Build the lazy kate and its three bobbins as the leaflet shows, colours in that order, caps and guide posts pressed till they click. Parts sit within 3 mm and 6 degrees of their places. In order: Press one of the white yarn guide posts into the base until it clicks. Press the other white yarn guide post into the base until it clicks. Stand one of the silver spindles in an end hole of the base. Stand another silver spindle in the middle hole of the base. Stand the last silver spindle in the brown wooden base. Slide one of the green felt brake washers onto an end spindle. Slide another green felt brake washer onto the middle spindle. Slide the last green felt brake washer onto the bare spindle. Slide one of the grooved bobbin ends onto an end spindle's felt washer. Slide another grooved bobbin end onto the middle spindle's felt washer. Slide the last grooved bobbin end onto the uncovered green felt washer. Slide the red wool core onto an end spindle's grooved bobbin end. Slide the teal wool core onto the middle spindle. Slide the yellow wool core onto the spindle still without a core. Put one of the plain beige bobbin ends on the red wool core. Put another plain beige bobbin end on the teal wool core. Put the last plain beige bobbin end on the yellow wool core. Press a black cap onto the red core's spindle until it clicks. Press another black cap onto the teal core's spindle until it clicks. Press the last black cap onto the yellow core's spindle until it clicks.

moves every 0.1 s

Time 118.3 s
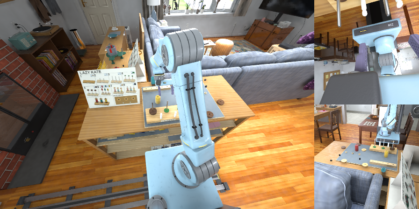C551 R508621365508585447599500515072e517534326 E490552

R552495498
R553501498
R553507498
R552511498
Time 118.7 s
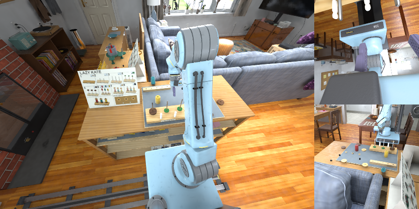C551 R532623365508584447599500515072e526532325 E490552

R550514497
R550517497
R550520497
R549523497
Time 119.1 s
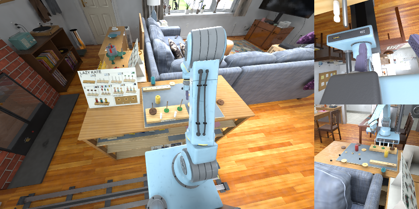C551 R554631363508584447599500515072e534534329 E490552

R547524497
R546526497501500500500
R545528497
R544530497
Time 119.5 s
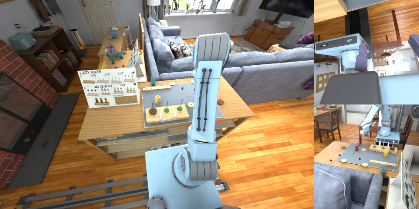C551 R573643362507585447599501515072e543540337 E490552

R542533497
R540535498
R535534498
R529532498
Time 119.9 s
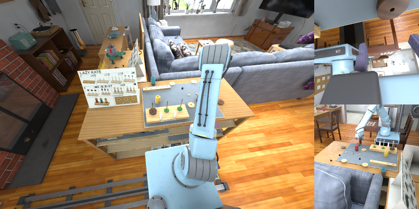C551 R590658361507585447599501515072e553550346 E490552

R522526499
R513518500
R506510500
hold
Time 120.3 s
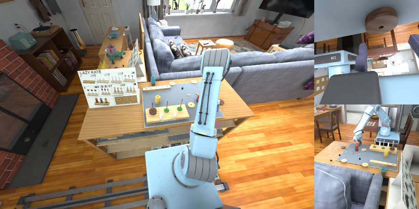C551 R595665361507585447599501515072e559556350 E490552

hold
hold
R500506500
R500512500
R500515500
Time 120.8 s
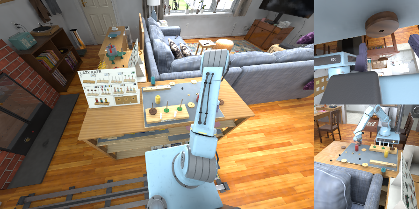C551 R595667361508585448599500515072e559558351 E490552

R500516500500499499500
R501515500
R500512500500500500500
R501506500
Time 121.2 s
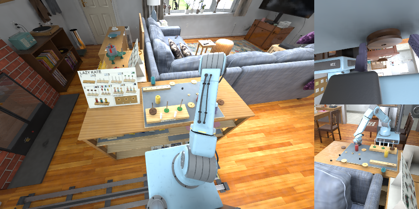C551 R595673361508585448599500516072e560562354 E490552

R502502500
hold
hold
R500500499500500500476
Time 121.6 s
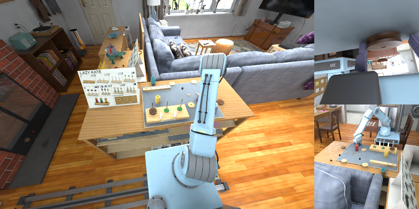C551 R596674361508585448599500515072e560563354 E490552

hold
R500500500
hold
hold
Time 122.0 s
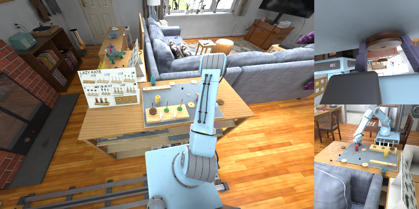C551 R596674361508585448599500515057e560563354 E490552

hold
R500499500
R500495500
R500489500e494493496
R498479500
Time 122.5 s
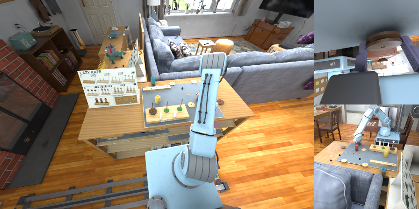C551 R596671361508585448599500515057e559561353 E490552

R494469501
R486461503
R478457504
R470459504
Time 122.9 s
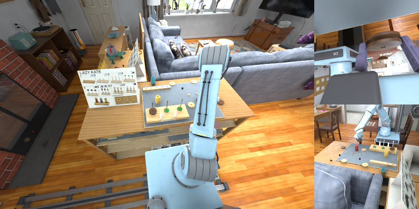C551 R590655362508585448599500515057e553550346 E490552

R466463505
R462466507
R459469507
R456473507
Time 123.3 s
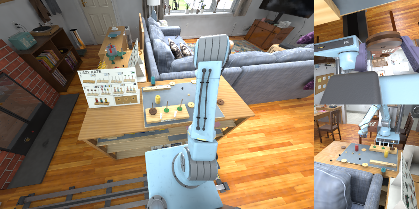C551 R574640364509585448599499515057e543541338 E490552

R454476507
R454478507
R453480508
R451483508
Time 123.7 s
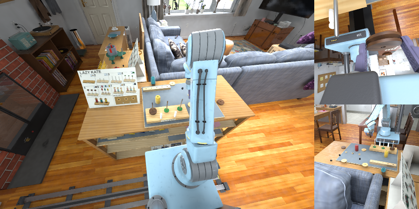C551 R554630368509585448599499515057e535536332 E490552

R451487508
R450489508
R449492508
R450497508
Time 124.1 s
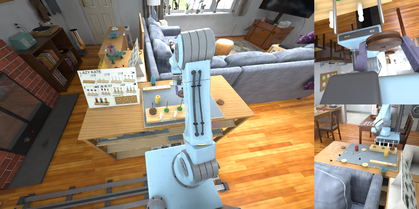C551 R532625371509585448599499515057e526536330 E490552

R451502509
R457509507
R466513505
R477512504
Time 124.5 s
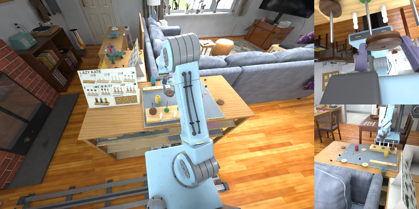C551 R513628374509585447599500516057e518540333 E490552

R487509503
R495505501
hold
hold
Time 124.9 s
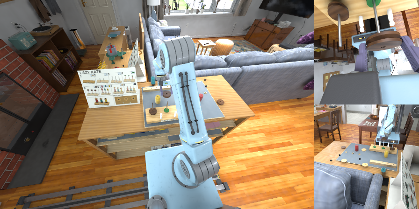C551 R510631374508585448599500515057e517542335 E490552

R501500495
R502501489
R503502482
R503503479e498490488
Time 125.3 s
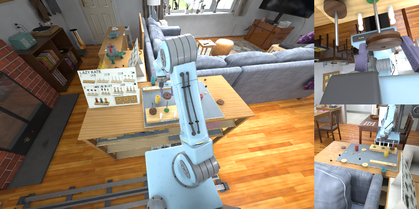C551 R510631370508585448599500515057e517539332 E490552

R502505482
R501507488
R501509495
R501509499
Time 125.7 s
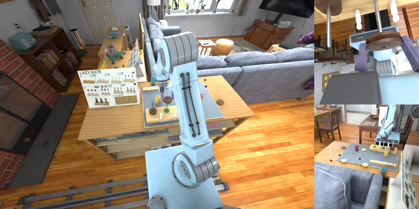C551 R511634364508585448599500515057e516538330 E490552

R500513500
R500518500
R500527500
R500534500
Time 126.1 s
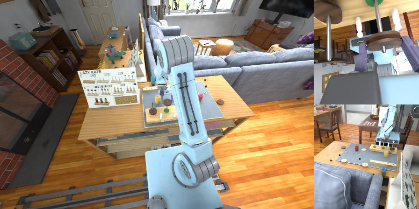C551 R511643364508585448599500516057e515542334 E490552

R500537500
R500536500
R500532500
R500525501
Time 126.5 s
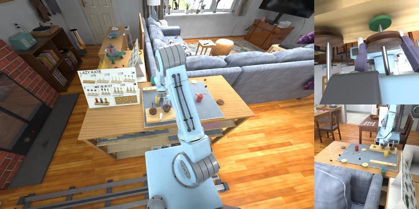C551 R511658364508585447599500515057e512550341 E490552

R501516500
R500510500
hold
hold
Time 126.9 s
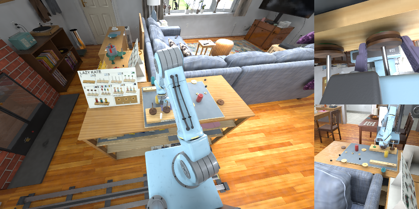C551 R511663364508585448599500515057e511553344 E490552

R500500500
hold
R500500500500500500514
R500500500500500500510
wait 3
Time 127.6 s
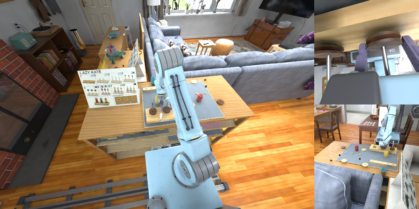C551 R511663364508585448599500515064e511553344 E490552

hold
hold
R499496502
R498492505
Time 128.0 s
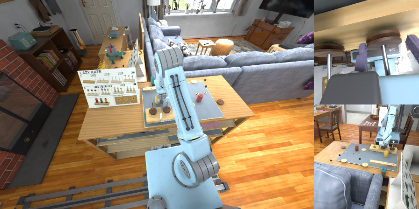C551 R511662365508585448599500515067e511553344 E490552

R498490509
R502490512499500500505
R511491517499499500500
R521492522500497500500
